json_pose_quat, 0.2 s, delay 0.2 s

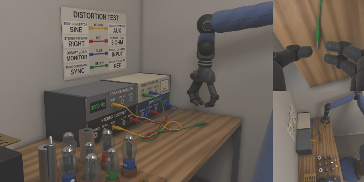R 694 -554 91, 1 0 -100, 98 -20 1, 23, tips 0 -24 159, 15 22 160, -15 22 160. Base. Camera -6 528 403, 71 -68 -19, -69 -72 0
{"arm": {"position": [0.694, -0.554, 0.091], "rotation": [0.000, 0.774, 0.634, 0.004], "gripper": 0.023, "thumb": [0.000, -0.024, 0.159], "index": [0.015, 0.022, 0.160], "middle": [-0.015, 0.022, 0.160]}, "base": [0.000, 0.000, 0.000]}

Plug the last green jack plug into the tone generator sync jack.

{"arm": {"position": [0.694, -0.551, 0.084], "rotation": [0.000, 0.773, 0.635, 0.003], "gripper": 0.024, "middle": [-0.015, 0.023, 0.160]}}
